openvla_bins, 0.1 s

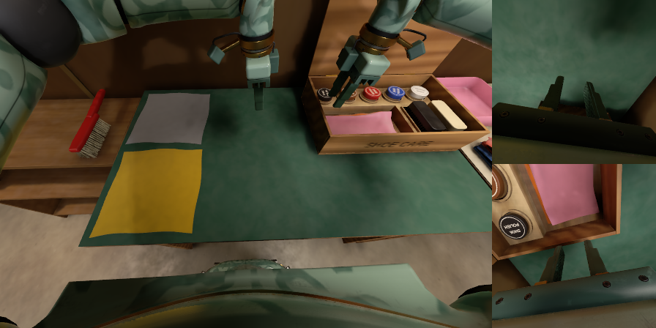R 243 -179 442, -10 50 86, 3 86 -50, 34. L 34 -171 438, 10 50 86, -2 -86 50, 34. Base. Head -3 60. Camera 1198, 0 -50 -87

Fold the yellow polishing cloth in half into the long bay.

128 128 128 128 128 128 79 128 128 128 128 128 128 79 128 143 128 128 128
